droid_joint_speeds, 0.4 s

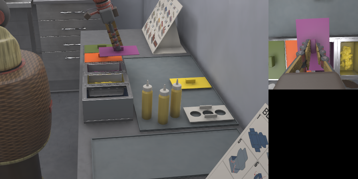R joints -33 -4 44 105 -22 21 50, 475 243 189, 29 3 -96, 6 -100 -1, 15. Torso joints 355. Base. Camera 424 -1225 749, 8 88 -47, 100 -8 1

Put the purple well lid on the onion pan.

[0.01, -0.35, 0.22, 0.33, -0.24, -0.20, 0.23, 0.93, 0.000, 0.000, 0.000, 0.000]
